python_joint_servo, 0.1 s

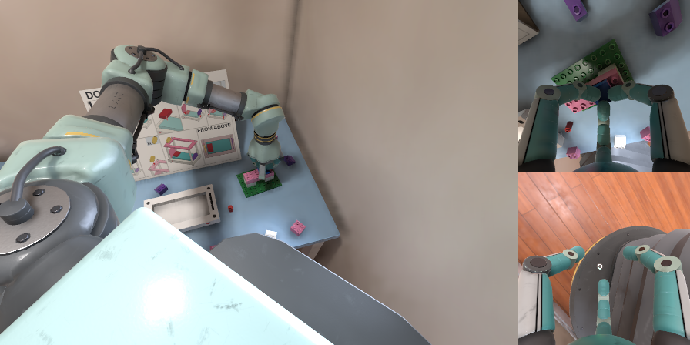R joints -9 14 -50 30 -142 49 94, -93 -237 426, -54 12 -84, 23 97 -1, 60, tips 0 -38 147, 33 19 147, -33 19 147. L joints 78 47 -108 96 -123 76 -3, 479 288 833, 0 0 -100, 83 -56 0, 12, tips 0 15 132, 12 -7 132, -12 -7 132. Torso joints 434. Base. Head 34 54. Camera 84 42 1460, 49 33 -81, 56 -83 0
right.servo_j([-0.157, 0.250, -0.871, 0.522, -2.478, 0.858, 1.645])
right.gripper.move(0.060)
right.move_thumb(0.000, -0.038, 0.147)
right.move_index(0.033, 0.019, 0.147)
right.move_middle(-0.033, 0.019, 0.147)
left.servo_j([1.365, 0.828, -1.883, 1.672, -2.152, 1.327, -0.056])
left.gripper.move(0.012)
left.move_thumb(0.000, 0.015, 0.132)
left.move_index(0.012, -0.007, 0.132)
left.move_middle(-0.012, -0.007, 0.132)
torso.move(0.434)
base.move(0.000, 0.000, 0.000)
head.move(0.593, 0.940)

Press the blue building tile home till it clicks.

right.servo_j([-0.157, 0.250, -0.872, 0.524, -2.480, 0.861, 1.647])
left.servo_j([1.347, 0.821, -1.883, 1.652, -2.152, 1.312, -0.059])
left.gripper.move(0.014)
left.move_index(0.013, -0.008, 0.133)
left.move_middle(-0.013, -0.008, 0.133)
